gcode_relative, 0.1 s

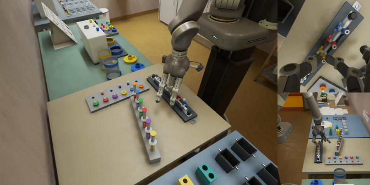R 402 165 84, 0 -1 -100, 76 65 -1, 6, tips 0 -16 175, 30 95 176, 0 14 178, -30 108 171. Base. Camera 727 634 599, -22 -68 -70, -94 34 -4

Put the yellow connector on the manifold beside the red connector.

G91 G1 X0.0 Y0.0 Z0.0 A0.0 B0.0 C-11.1 S0.0
